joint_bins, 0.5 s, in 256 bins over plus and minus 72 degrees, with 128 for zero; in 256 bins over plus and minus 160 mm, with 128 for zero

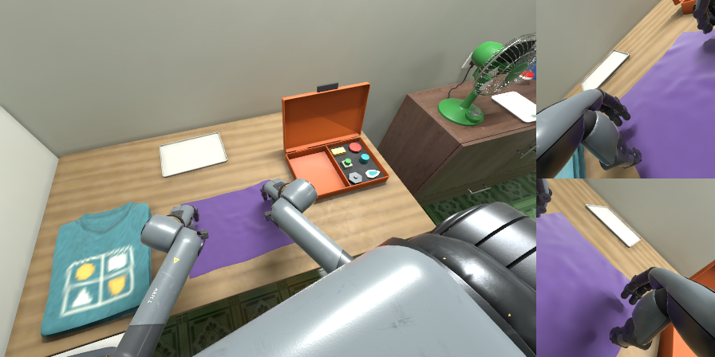R joints -16 13 -17 107 -3 -51 19, 463 -238 50, 1 0 -100, 100 0 1, 50, tips 17 13 123, 27 80 124, 6 80 125, -16 80 121. L joints 6 12 -42 92 -3 -56 28, 505 30 48, -3 2 -100, -94 35 3, 50, tips 17 -13 124, 27 -80 125, 6 -80 124, -16 -80 121. Torso joints 810. Base. Camera 114 -34 755, 52 -28 -81, -47 -88 0

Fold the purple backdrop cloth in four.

128 127 128 118 128 138 128 134 128 128 128 128 128 128 128 128 128 128 128 128 129 124 127 115 123 137 132 135 128 128 128 128 128 128 128 128 128 128 128 128 128 128 128 128
